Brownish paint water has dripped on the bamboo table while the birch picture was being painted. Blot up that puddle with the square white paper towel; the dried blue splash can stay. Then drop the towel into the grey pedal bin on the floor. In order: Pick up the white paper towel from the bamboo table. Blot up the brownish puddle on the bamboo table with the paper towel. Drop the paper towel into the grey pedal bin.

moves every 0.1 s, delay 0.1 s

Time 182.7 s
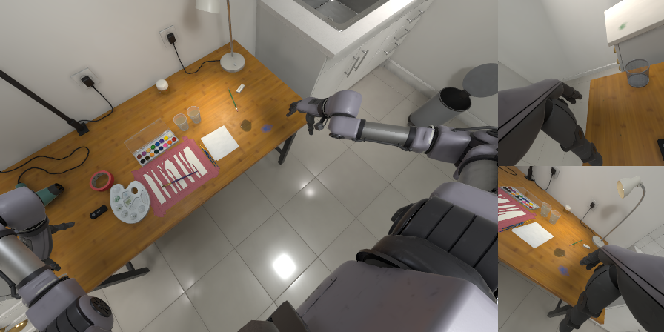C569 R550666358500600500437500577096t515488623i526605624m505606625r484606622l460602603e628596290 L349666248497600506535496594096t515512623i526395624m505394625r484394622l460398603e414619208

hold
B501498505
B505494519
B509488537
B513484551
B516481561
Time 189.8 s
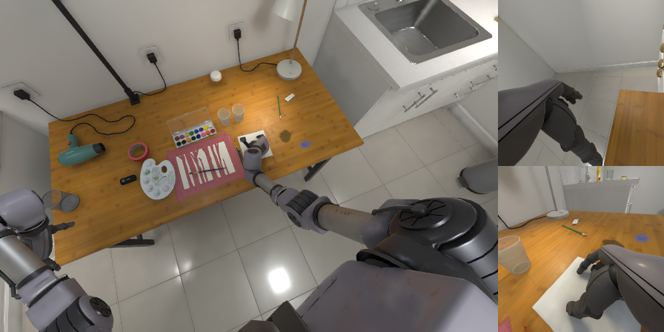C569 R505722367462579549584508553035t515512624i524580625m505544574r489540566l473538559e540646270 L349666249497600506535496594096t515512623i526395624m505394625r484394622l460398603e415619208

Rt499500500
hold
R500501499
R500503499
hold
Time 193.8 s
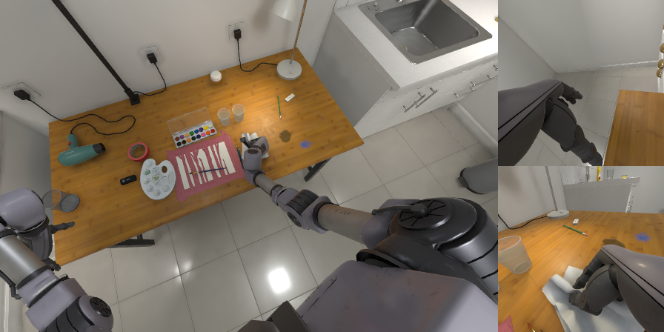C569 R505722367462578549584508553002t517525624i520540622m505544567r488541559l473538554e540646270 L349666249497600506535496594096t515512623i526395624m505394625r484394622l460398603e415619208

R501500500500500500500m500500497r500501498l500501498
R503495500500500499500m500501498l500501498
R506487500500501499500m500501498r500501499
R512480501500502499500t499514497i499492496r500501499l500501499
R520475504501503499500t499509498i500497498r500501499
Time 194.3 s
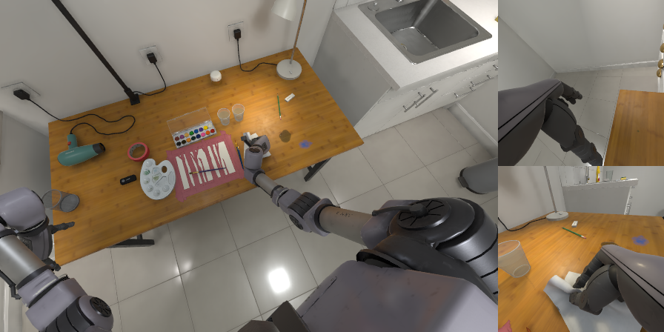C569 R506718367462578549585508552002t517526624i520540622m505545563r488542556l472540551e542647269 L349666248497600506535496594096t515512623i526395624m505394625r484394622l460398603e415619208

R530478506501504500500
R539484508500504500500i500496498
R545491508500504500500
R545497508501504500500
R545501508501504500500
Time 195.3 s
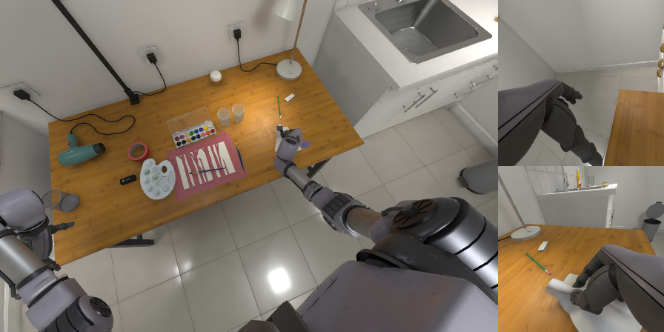C569 R547715375470578555591507541001t515527624i520542623m505545562r488543556l472540551e568649268 L349666249497600506535496594096t515512623i526395624m505394625r484394622l460398603e414619208

R504512501
hold
hold
hold
R500502500
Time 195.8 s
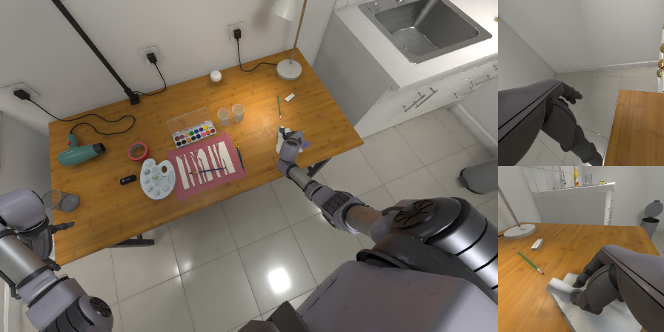C569 R549719375470578555592507540001t515527624i520542623m505545562r488543556l472540551e567649269 L349666248497600506535496594096t515512623i526395624m505394625r484394622l460398603e414619208

R499505501
R499506501
R499504500500501501500
R498502499
R496502498500500500500
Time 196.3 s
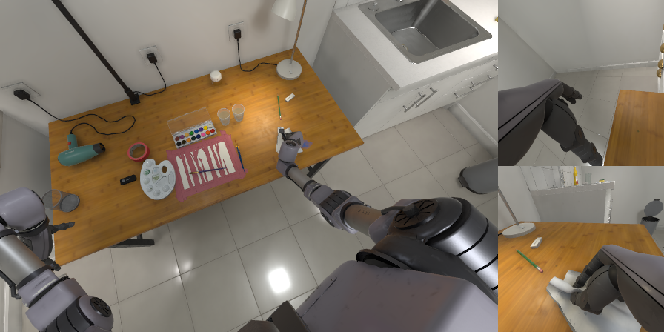C569 R548721375470578555592507539001t515527624i520542623m505545562r488543556l472540551e566649270 L349666249497600506535496594096t515512623i526395624m505394625r484394622l460398603e415619208

R497502497
R500502495
R503502495
R506503497
R507502500
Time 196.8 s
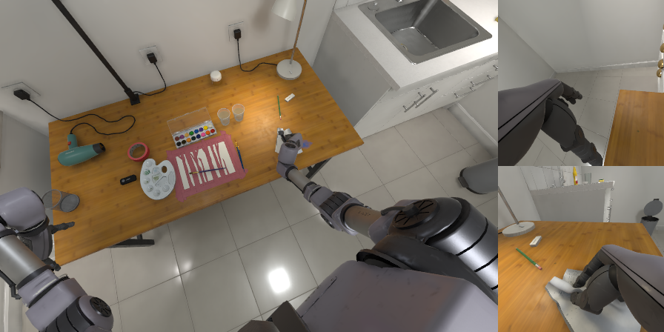C569 R548722373470578556592507539001t515527624i520542623m505545562r488543556l472540551e566649269 L349666249497600506535496594096t515512623i526395624m505394625r484394622l460398603e415619208

R509502502t500510498i499493497
R508502505t500512497i499491496
R506502508t500515496i499490494
R502502510t501517496i499489494
R497501510t501519495i499487493
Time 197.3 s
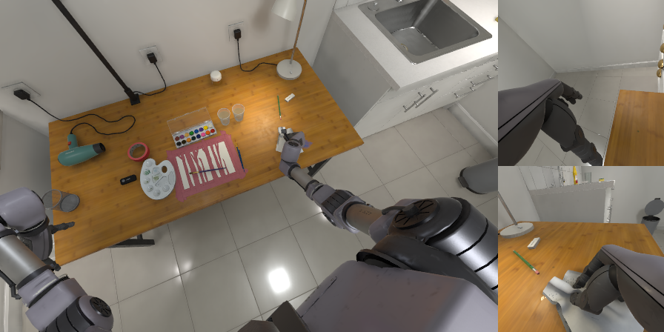C569 R551722376470577555592508540001t515527624i520541622m505545562r488543556l472540551e568648271 L349666248497600506535496594096t515512623i526395624m505394625r484394622l460398603e415619208

R492501507t502519495i499485492
R488501504
R486501499
R487501494t501519494
R490501489
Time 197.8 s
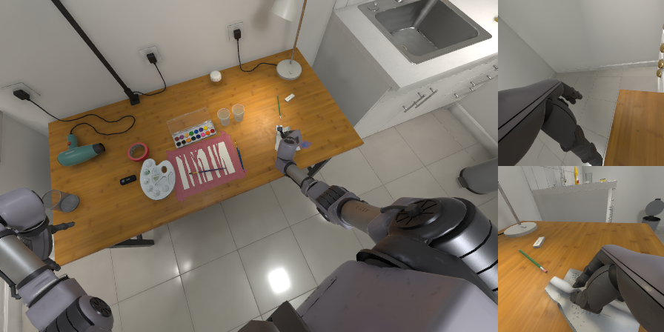C569 R546722378470578555592507539000t515528624i520542622m505545562r488543556l472540551e563648274 L349666249497600506535496594096t515512623i526395624m505394625r484394622l460398603e414619208

R494502486
R500502485
R507502485
R513502488
R518502493
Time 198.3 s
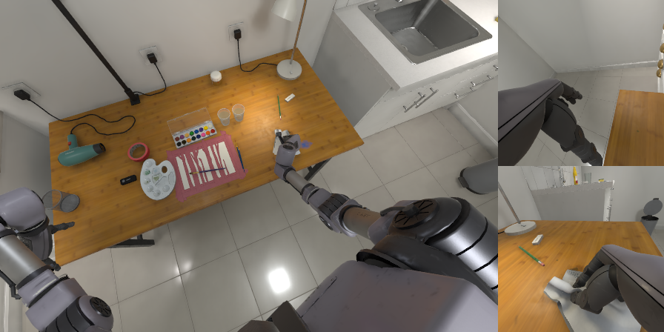C569 R546722371470577556592507539000t516528624i520542622m505545562r488543556l472540551e565650268 L349666249497600506535496594096t515512623i526395624m505394625r484394622l460398603e415619208

R519502501
R518502507
R514502513
R509502519
R500501520
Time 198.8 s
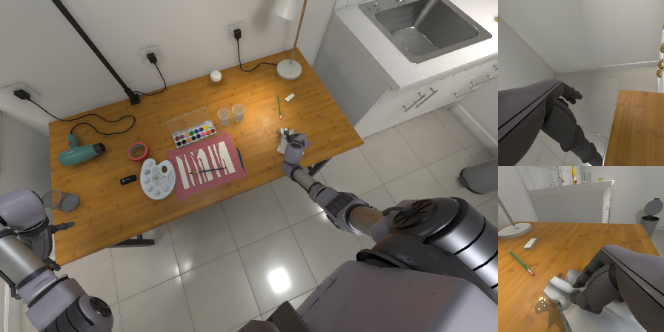C569 R554722375470577555592508540001t515528624i520541622m505545562r488543556l472540551e570649269 L349666248497600506535496594096t515512623i526395624m505394625r484394622l460398603e414619208

R492501518
R484501513
R478501506
R476501497
R477501489
